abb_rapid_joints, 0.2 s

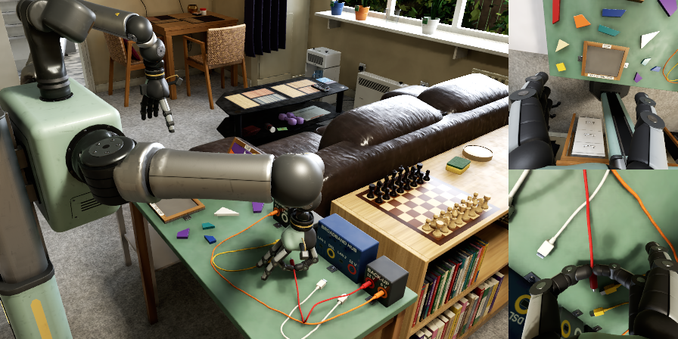R joints 100 55 -122 102 -69 6 -13, 471 -343 43, -10 2 -99, -85 52 10, 0, tips 0 -11 129, 23 82 143, 0 7 131, -23 90 139. L joints 148 47 -130 128 -74 33 -108, 413 254 300, 0 0 -100, 0 -100 0, 126, tips 0 76 145, 23 -74 147, 0 -74 147, -23 -74 147. Torso joints 690. Base. Camera -177 -974 857, 55 68 -49, 78 -63 0
T_ROB_R: MoveAbsJ [100.3,55.0,-121.9,102.2,-68.8,5.8,-12.8], vmax, fine, tool0;
T_ROB_R: g_MoveTo 0.0;
T_ROB_R: Set_thumb [0.0,-10.5,129.2];
T_ROB_R: Set_index [23.0,82.3,142.9];
T_ROB_R: Set_middle [0.0,6.7,131.0];
T_ROB_R: Set_ring [-23.0,90.1,139.3];
T_ROB_L: MoveAbsJ [148.2,47.5,-129.6,128.0,-73.5,32.8,-108.0], vmax, fine, tool0;
T_ROB_L: g_MoveTo 126.1;
T_ROB_L: Set_thumb [0.0,75.7,144.9];
T_ROB_L: Set_index [23.0,-74.0,146.6];
T_ROB_L: Set_middle [0.0,-74.0,146.6];
T_ROB_L: Set_ring [-23.0,-74.0,146.6];
Set_torso [689.9];
Set_base [0.0,0.0,0.0];

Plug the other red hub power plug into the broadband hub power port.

T_ROB_R: MoveAbsJ [100.6,55.3,-122.5,97.9,-68.9,6.2,0.5], vmax, fine, tool0;
T_ROB_R: g_MoveTo 0.2;
T_ROB_R: Set_thumb [0.0,-1.6,123.2];
T_ROB_R: Set_index [23.0,78.3,144.9];
T_ROB_R: Set_middle [0.0,-8.3,121.0];
T_ROB_R: Set_ring [-23.0,89.1,140.3];
